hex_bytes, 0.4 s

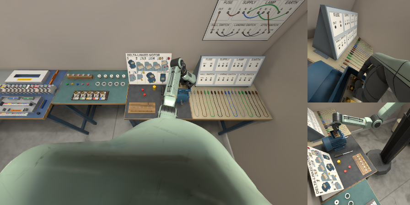R 275 728 567, 0 100 0, 99 0 -10, 1, tips 22 41 129, 25 68 131, 8 54 76, -13 51 67. Base. Camera 914, 0 88 48, 100 0 0

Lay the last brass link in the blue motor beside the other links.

800800800800800800F208097C48017F28608018007FD8468007E6841800800800
